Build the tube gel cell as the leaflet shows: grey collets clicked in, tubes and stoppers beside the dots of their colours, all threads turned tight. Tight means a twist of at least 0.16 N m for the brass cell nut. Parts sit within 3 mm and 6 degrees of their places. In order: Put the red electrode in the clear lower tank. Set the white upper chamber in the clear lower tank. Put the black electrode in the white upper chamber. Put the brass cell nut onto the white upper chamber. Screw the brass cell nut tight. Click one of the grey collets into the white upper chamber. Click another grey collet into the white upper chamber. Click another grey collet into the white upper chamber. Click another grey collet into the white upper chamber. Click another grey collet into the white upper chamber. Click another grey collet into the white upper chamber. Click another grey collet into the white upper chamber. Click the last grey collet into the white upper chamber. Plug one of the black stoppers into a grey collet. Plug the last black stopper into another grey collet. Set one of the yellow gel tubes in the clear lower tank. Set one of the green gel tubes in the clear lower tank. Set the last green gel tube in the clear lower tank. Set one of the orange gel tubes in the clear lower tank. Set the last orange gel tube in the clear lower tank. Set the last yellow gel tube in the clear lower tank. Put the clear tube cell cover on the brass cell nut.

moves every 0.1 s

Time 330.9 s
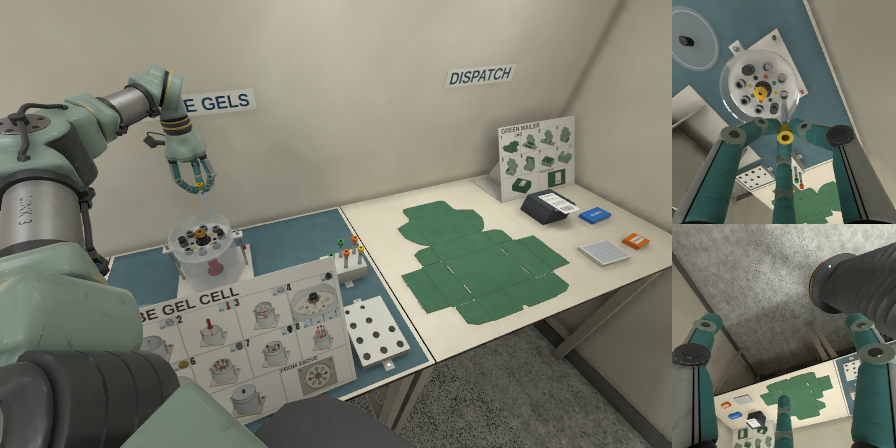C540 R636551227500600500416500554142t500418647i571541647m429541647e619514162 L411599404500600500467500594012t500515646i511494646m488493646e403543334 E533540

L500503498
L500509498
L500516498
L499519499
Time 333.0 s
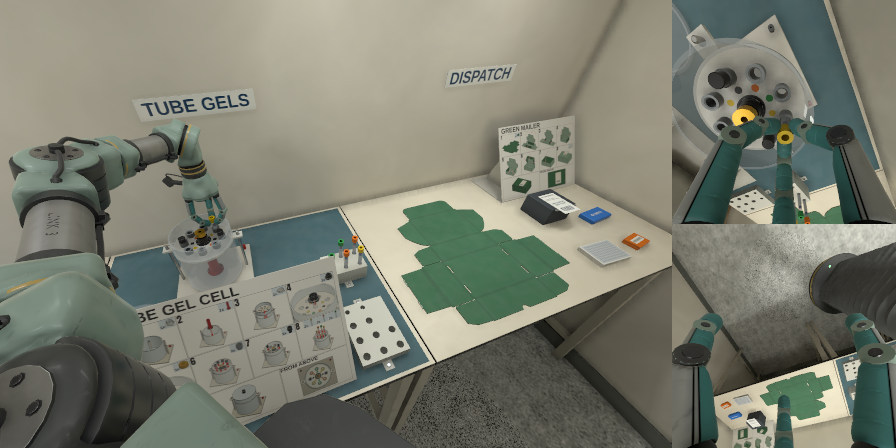C540 R636551227500600500416500554142t500418647i571541647m429541647e619514162 L411627403500600500467500594012t500515646i512494646m488493646e403554335 E533540

L500509498
hold
hold
hold
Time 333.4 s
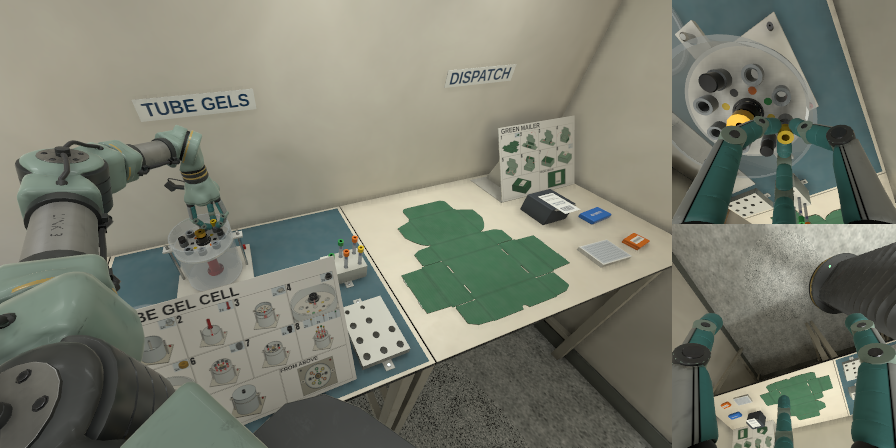C540 R636551227500600500416500554142t500418647i571541647m429541647e619514162 L411630403500600500467500594012t500515646i512495646m488494646e403555335 E533540

L500499498t500491496i492505495m507507496
Lt500497499i497502499m502502499
Lt500501500i501500500m499500500
Lt500502500i502499500m499499500
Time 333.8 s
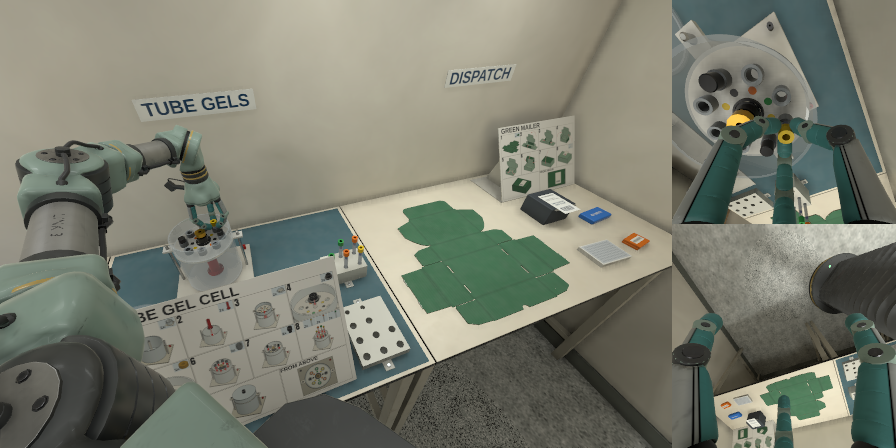C540 R636551227500600500416500554142t500418647i571541647m429541647e619514162 L411630403500600500467500594014t500517647i512495646m487493646e403555335 E533540

Lt500502500i503498500m498498500
hold
Lt500501499
Li503497501
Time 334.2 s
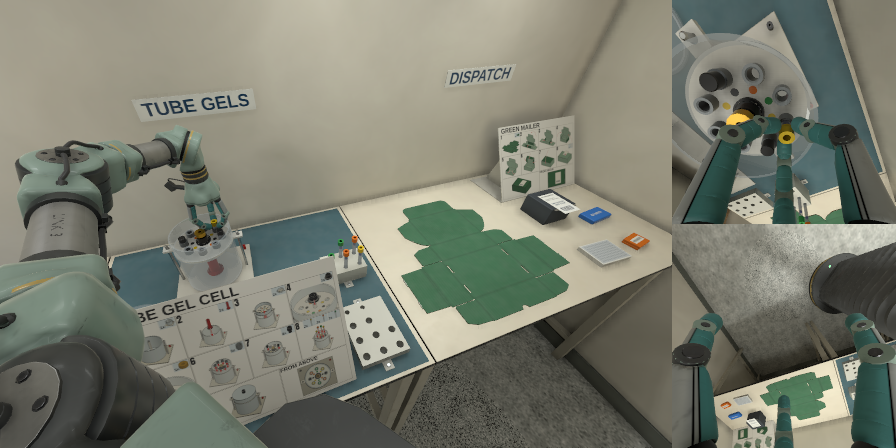C540 R636552227500600500416500554142t500418647i571541647m429541647e619514162 L411630403500600500467500594017t500518646i513495646m485492646e403555335 E533540

hold
L500498498t500501500i504496501
hold
L500497498i504495502
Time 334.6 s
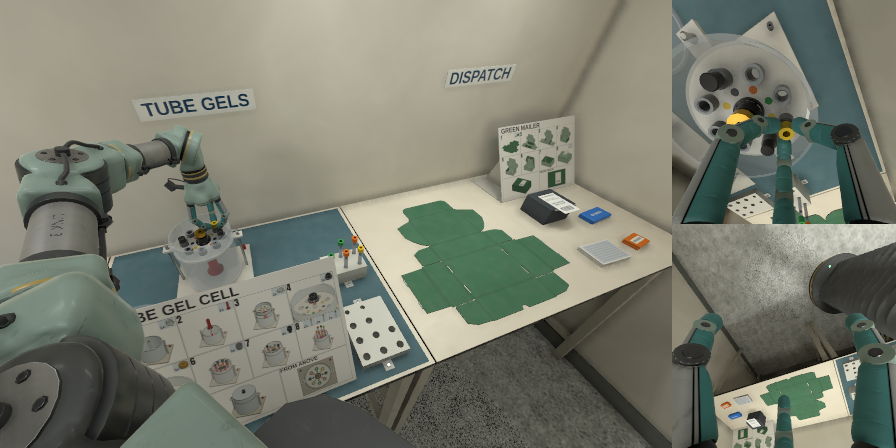C540 R636551227500600500416500554142t500418647i571541647m429541647e619514162 L411630403500600500467500594018t500519646i514495645m485492646e403555335 E533540

Lt500501501i504495502
L500496498
L500493498t500499500
L500486498
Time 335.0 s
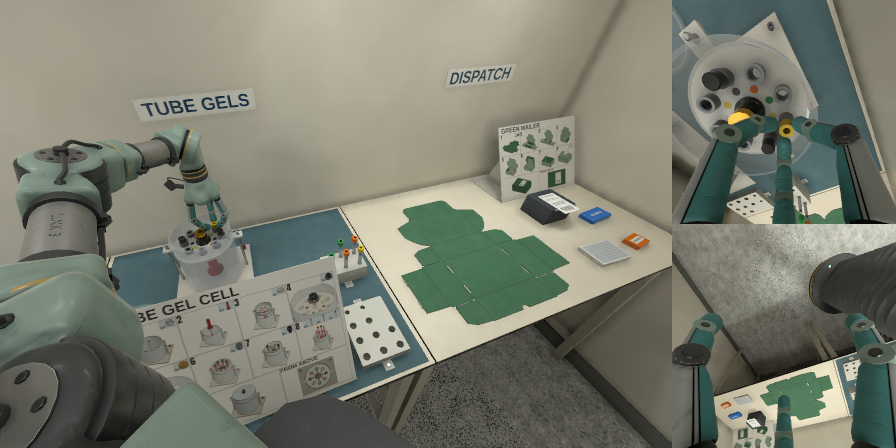C540 R636551227500600500416500554142t500418647i571541647m429541647e619514162 L411629403500600500467500594020t500520646i516492646m485492646e403554335 E533540

L501479499
L507475498500499500500
L517477495t500501500i500500499m499499500e501487499
L534483491500498500500
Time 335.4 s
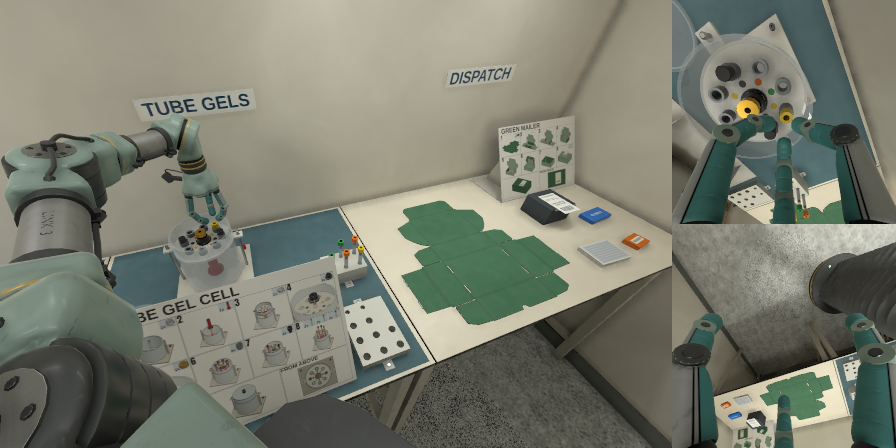C540 R636551227500600500416500554142t500418647i571541647m429541647e619514162 L413622403500600500466500594021t500519646i518490647m485491646e402552334 E533540

L549490488500498500500t500501501
L560496486500498500500m499499500
L563500485500498500500
L564503484500497500500
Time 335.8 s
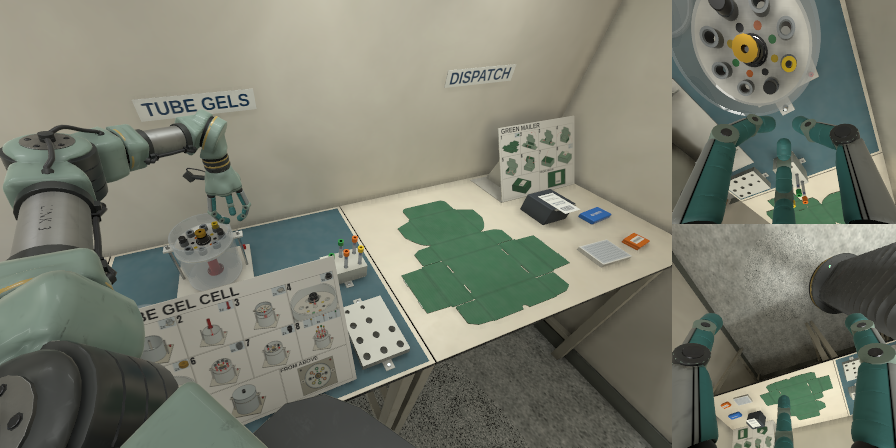C540 R636551227500600500416500554142t500418647i571541647m429541647e619514162 L431620399500600500464500593023t500520647i517490646m484490646e404549335 E533540

L564505484500497500500
L564505484500497500500
L564505484500497499500
L564505484500497499500
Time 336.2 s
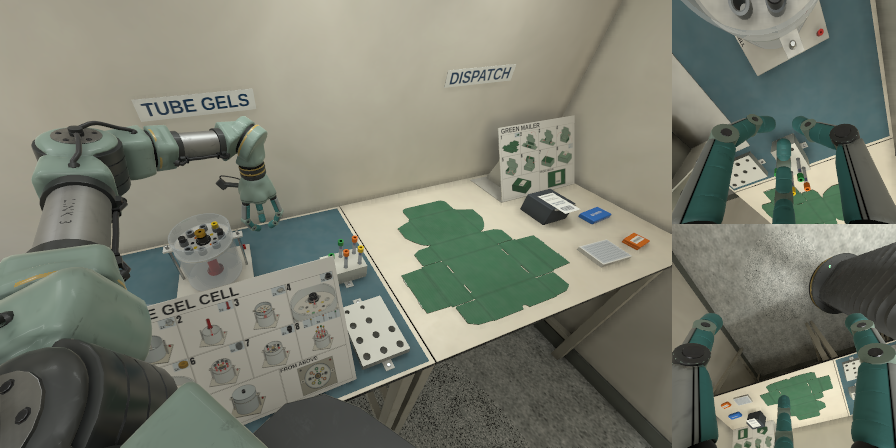C540 R636551227500600500416500554142t500418647i571541647m429541647e619514162 L453622394499600500461500592023t500520647i517490646m483490646e411549340 E533540

L564505484500497499500
L564507484
L563509484500497500500e542502518
L562513485e543503516
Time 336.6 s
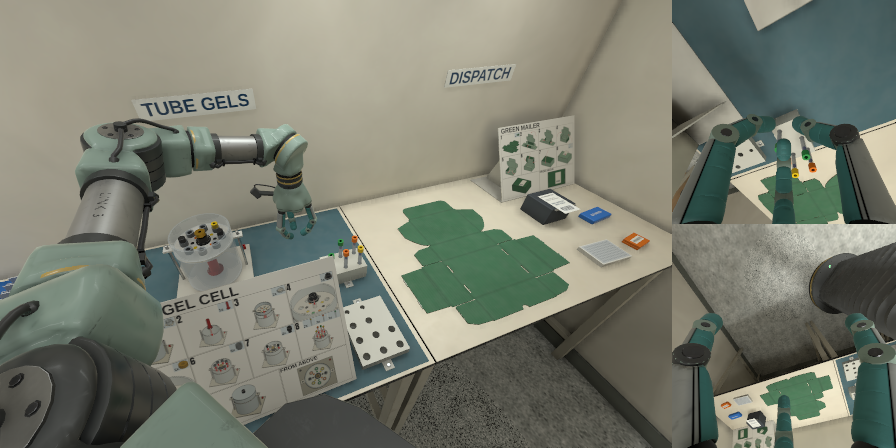C540 R636551227500600500416500554142t500418647i571541647m429541647e619514162 L475625389499600500458500591023t500520647i517490646m483490646e422550346 E533540

L559516486500497499500
L549521488
L537524490500498499500
L522522493
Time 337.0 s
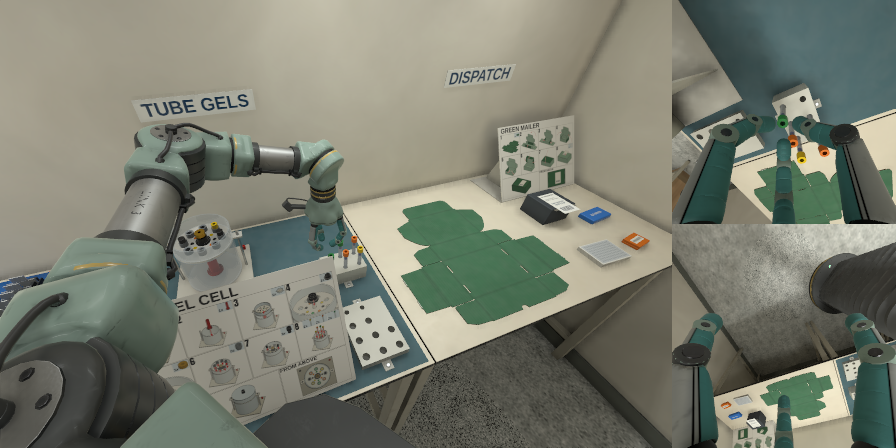C540 R636552227500600500416500554142t500418647i571541647m429541647e618514162 L493632385500600500455500589023t500520647i517490646m483490646e435553350 E533540

L510517496
L502509498
hold
L499500499
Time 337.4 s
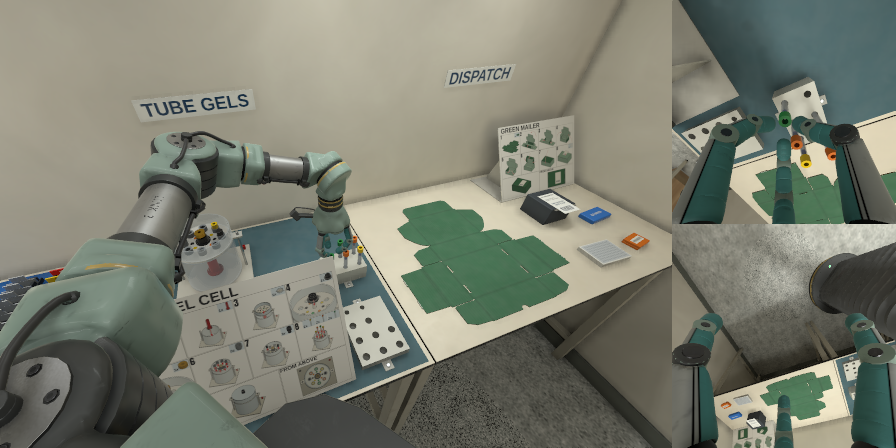C540 R636552227500600500416500554142t500418647i571541647m429541647e619514161 L496637384500600500455500589023t500520647i517490646m483490646e438556351 E533540

hold
hold
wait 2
L498499500
hold
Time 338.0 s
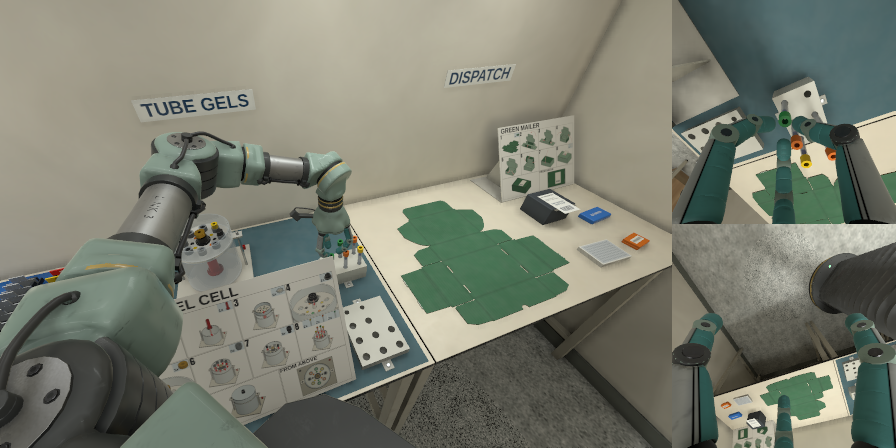C540 R636552227500600500416500554142t500418647i571541647m429541647e619514162 L496637385500600500455500589023t500520647i517490646m483490646e438556351 E533540

hold
hold
L499503500
L499508500
L499515499
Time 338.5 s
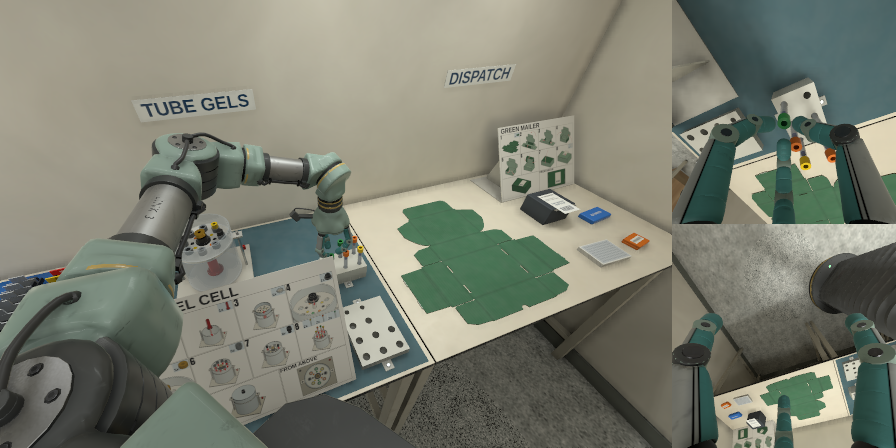C540 R636552227500600500416500554142t500418647i571541647m429541647e619514162 L496638385500600500455500589023t500520647i517490646m483490646e438556351 E533540

L499518499
L499516499
L499512500
L499506500
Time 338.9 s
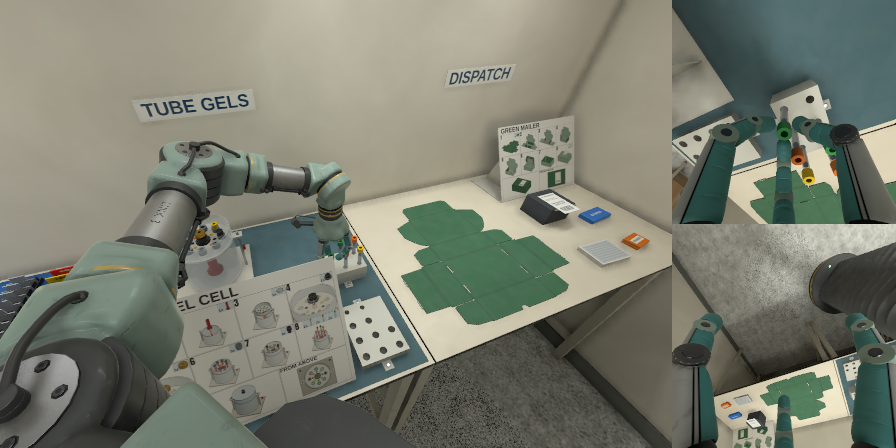C540 R636552227500600500416500554142t500418647i571541647m429541647e619514162 L496644385500600500455500589023t500520647i517490646m483490646e439560351 E533540

hold
hold
Lt500495500i497501501m503502501
Lt500494500i497502501
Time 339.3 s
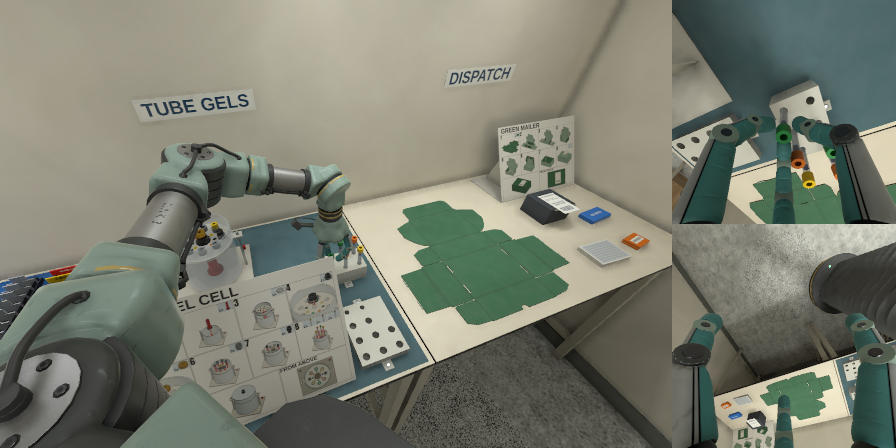C540 R636552227500600500416500554142t500418647i571541647m429541647e619514162 L496645385500600500455500589022t500519647i517490646m484490646e439560351 E533540

Lt500494500i496502500m504502500
Lt500494500i495503500m505503500
Lt500496500i495503500m505503500
Lt500497498i496503498m505503498
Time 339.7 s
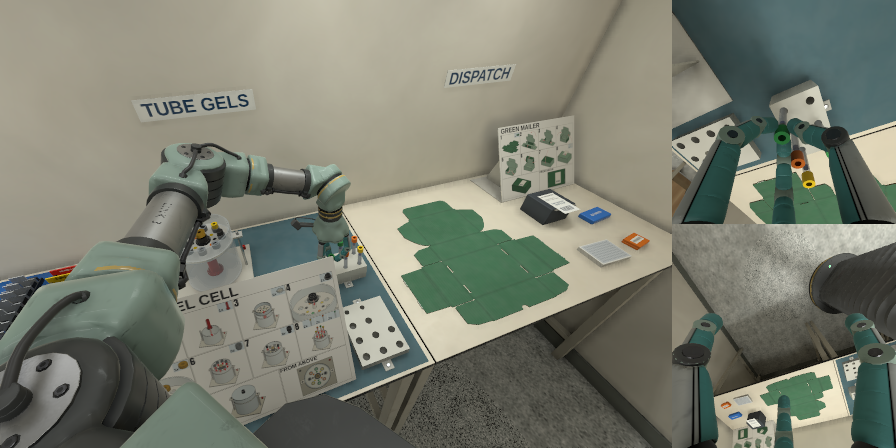C540 R636552227500600500416500554142t500418647i571541647m429541647e619514162 L496645385500600500455500589014t500513648i514492648m487492648e439560351 E533540

Lt500493496i491505494m510506494
Lt500489493i486508490m514509490
L499498499m514508491
L499492499i487507492
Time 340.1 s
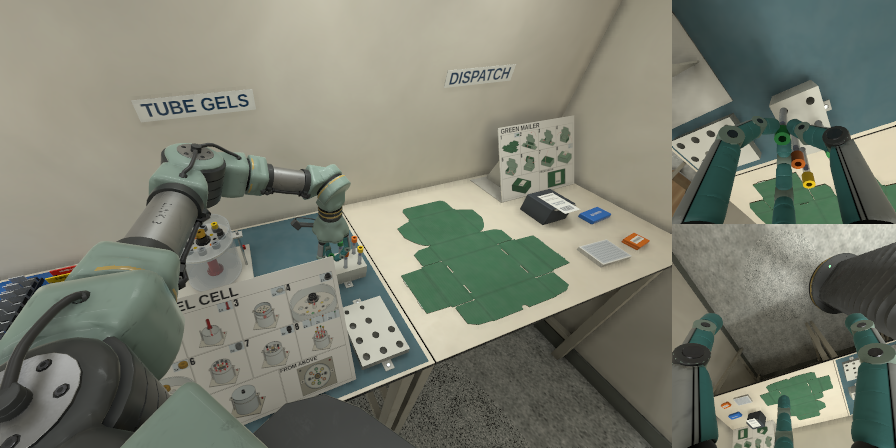C540 R636552227500600500416500554142t500418647i571541647m429541647e619514162 L496645385500600500455500589011t500512646i513493646m487493647e439560351 E533540

L499483499i487506493
L499471499t500490495
L498461499
L496452500
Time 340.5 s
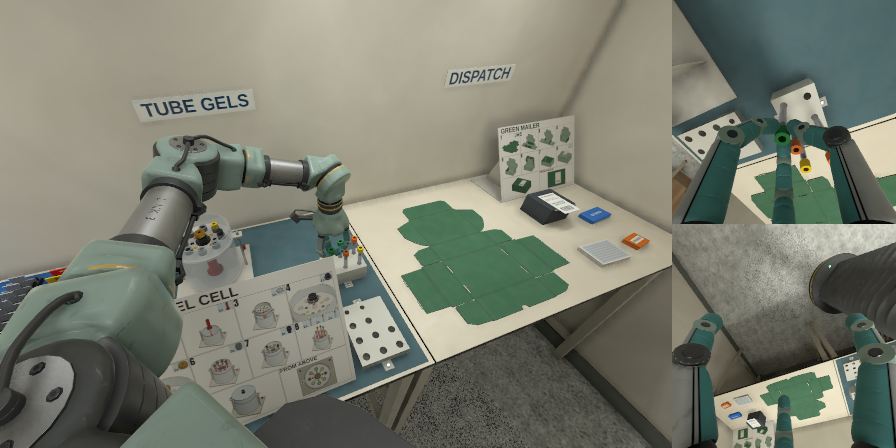C540 R636552227500600500416500554142t500418647i571541647m429541647e619514161 L496637385500600500455500589011t500512646i513493646m487493647e438556351 E533540

L491448501500499500500
L478447504500496500500
L464449506500493500500
L450456509500490500500
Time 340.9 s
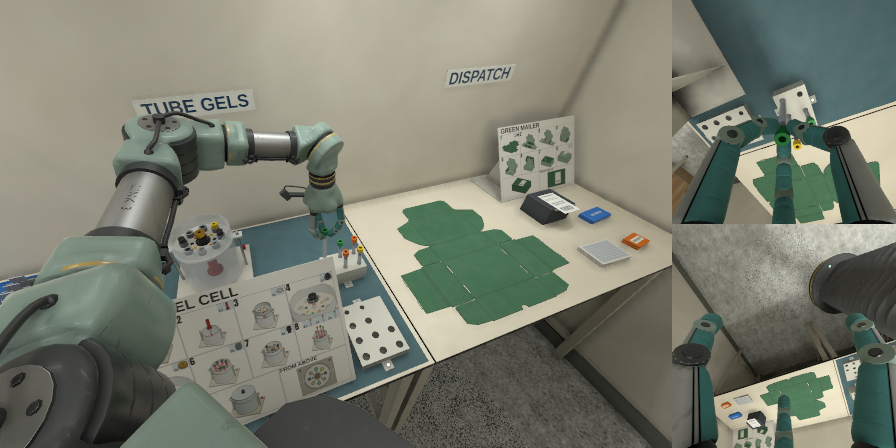C540 R636552227500600500416500554142t500418647i571541647m429541647e618514162 L490620386500600500452500587011t500512646i513493646m487493647e431547349 E533540

L442463511499489500500
L437471512499488501500
L436475513500487501500
L435479513500487501500e468493483
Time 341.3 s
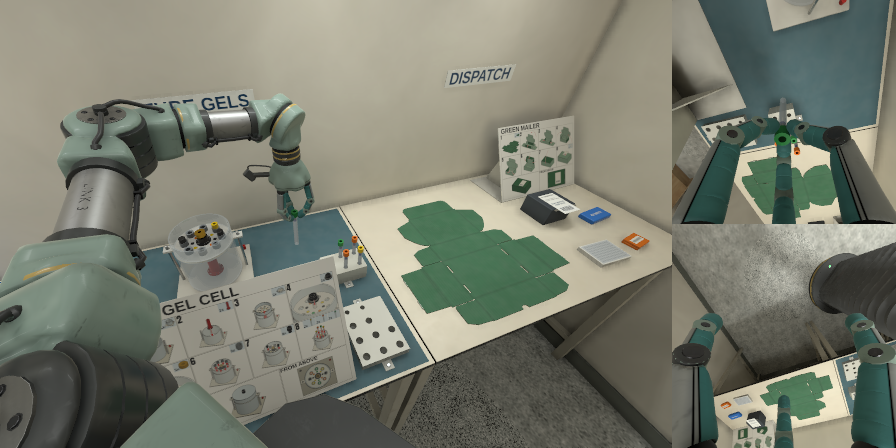C540 R636552227500600500416500554142t500418647i571541647m429541647e619514162 L473610390500600500442500581011t500512646i513493646m487493647e418543343 E533540

L435480513500487500500e471495484
L434480513500487500500e474497485
L434480513500487500500e477497485
L434480513500487501500
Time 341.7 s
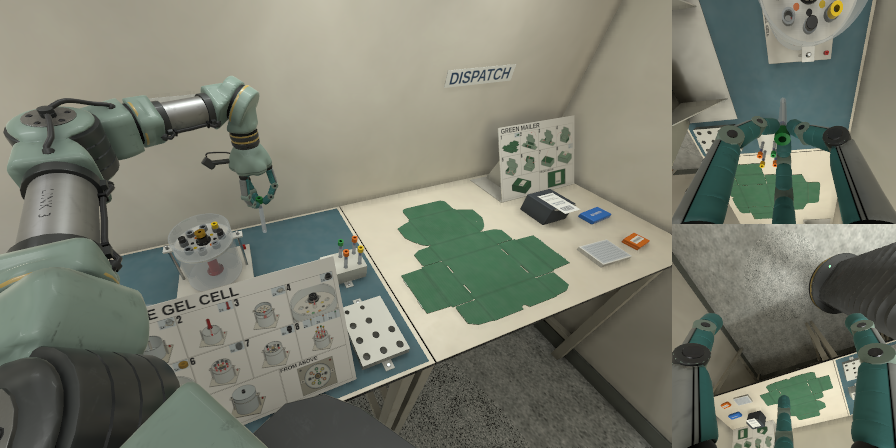C540 R636552227500600500416500554142t500418647i571541647m429541647e619514162 L448602395500600500428500570011t500512646i513493646m487493647e407542337 E533540

L434481512500487501500
L435481512500487501500
L435482512500487500500
L434485512500487500500
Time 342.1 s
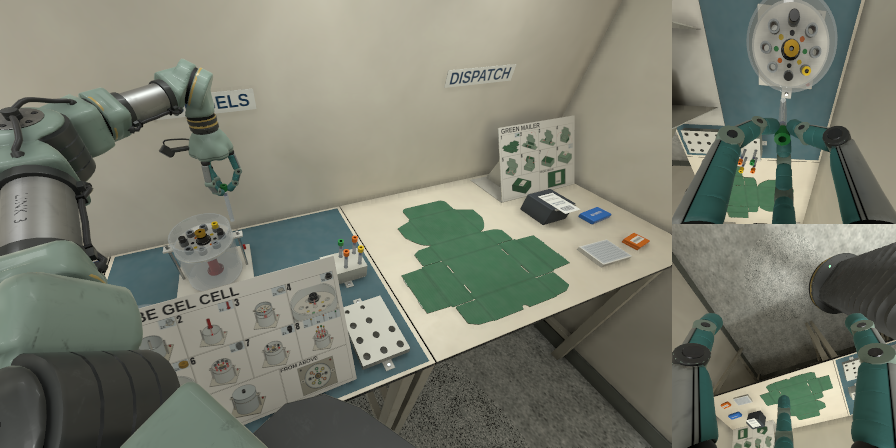C540 R636551227500600500416500554142t500418647i571541647m429541647e619514162 L425596400500600500418501558011t500512646i513493646m487493647e402541333 E533540

L435490512500488501500
L443498511501489501500
L454507508500491501500
L471512505500494501500
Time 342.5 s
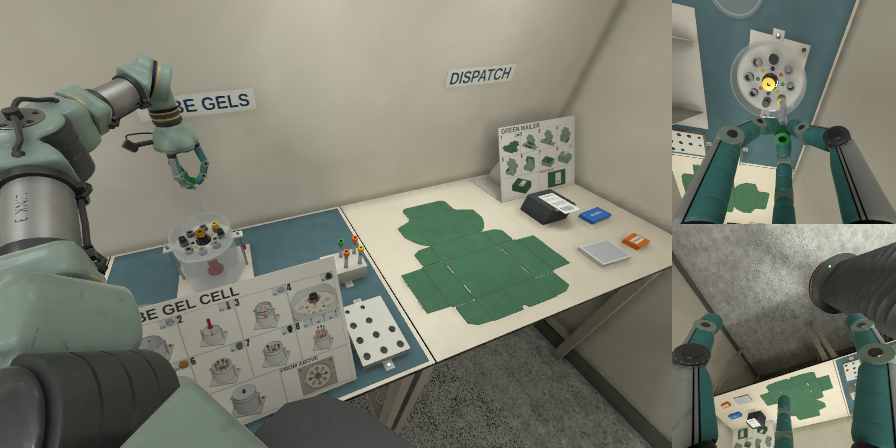C540 R636551227500600500416500554142t500418647i571541647m429541647e619514162 L405595404501600500411501546011t500512646i513493646m487493647e403541334 E533540

L485513502i487505493m514509491
L495509500501499501500
hold
hold
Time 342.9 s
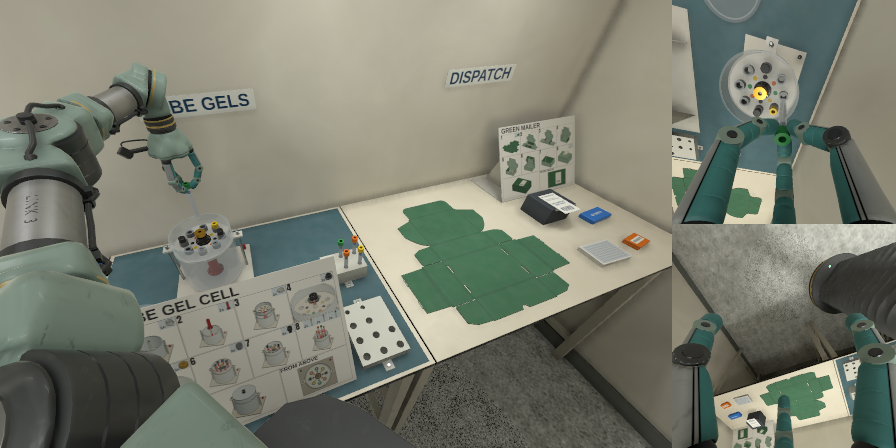C540 R636551227500600500416500554142t500418647i571541647m429541647e619514162 L401599405500600500410500544012t500512646i512492646m487493646e403543334 E533540

hold
L500498498
Li488507494m515507491
hold
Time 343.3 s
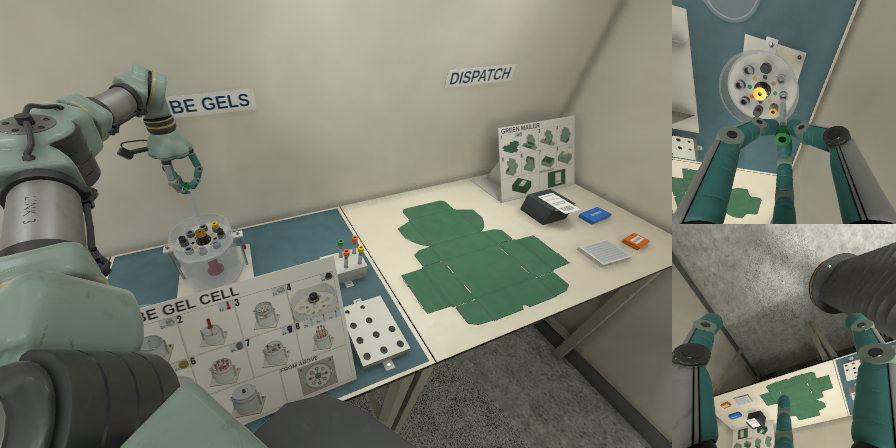C540 R636551227500600500416500554142t500418647i571541647m429541647e619514162 L401599405500600500410500544012t500512646i512492646m487493646e403543334 E533540

L501498498
hold
hold
hold
L500503498
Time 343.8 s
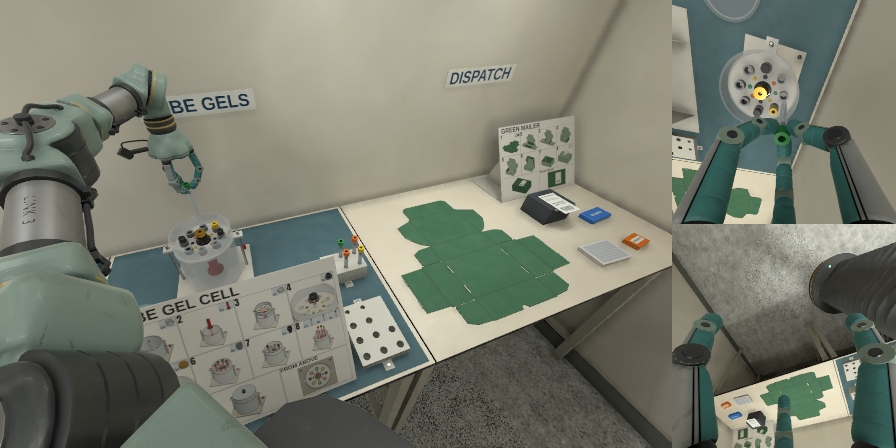C540 R636551227500600500416500554142t500418647i571541647m429541647e619514162 L401599405500600500410500544012t500512646i513492646m487493646e403543334 E533540

L500509498
L500516497
L500519498500500499500
L500517498
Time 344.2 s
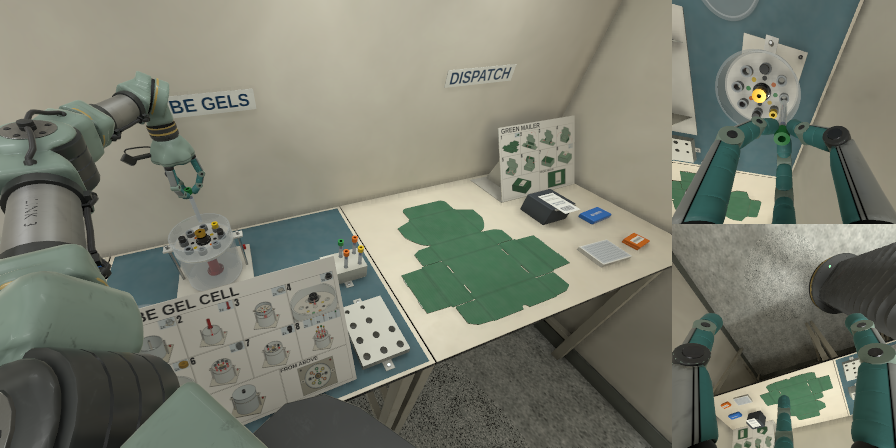C540 R636551227500600500416500554142t500418647i571541647m429541647e619514162 L401604404500600500410500544012t500512646i513492646m487493646e402545334 E533540

L500513498i488508493m515507492
L500509498
L500506498
L500504498
